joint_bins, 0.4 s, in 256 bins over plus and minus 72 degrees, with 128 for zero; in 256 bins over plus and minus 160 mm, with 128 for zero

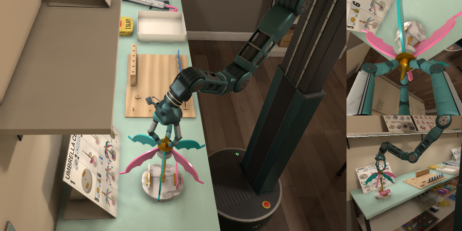R joints -22 36 86 -9 -79 -153, 601 215 280, 6 19 -98, -100 5 -5, 29, tips 0 -23 152, 20 11 152, -19 11 152. Torso joints 833. Base. Camera 881 903 1183, -27 -63 -72, -94 32 7

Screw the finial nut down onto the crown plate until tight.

132 129 126 144 130 109 50 128 128 128 128 128 128 128 128 128 128 128 128 128
